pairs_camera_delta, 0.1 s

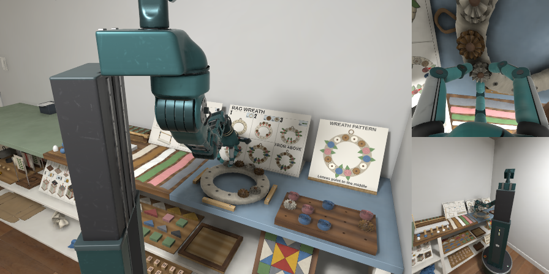R 107 118 1346, 0 92 39, -76 25 -60, 38, tips 0 -26 152, 24 14 151, -24 14 151. Base. Camera 1535, 0 -93 -38

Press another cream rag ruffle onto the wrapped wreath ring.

position x=+1 y=+9 z=+3 rotation rx=-0.3 ry=+0.0 rz=-0.1 grip=-13 thumb thumb_x=+0 thumb_y=+1 thumb_z=+0 index index_x=-1 index_y=+0 index_z=+0 middle middle_x=+1 middle_y=+0 middle_z=+0 | base forward=+0 left=+0 turn_left=+0.0
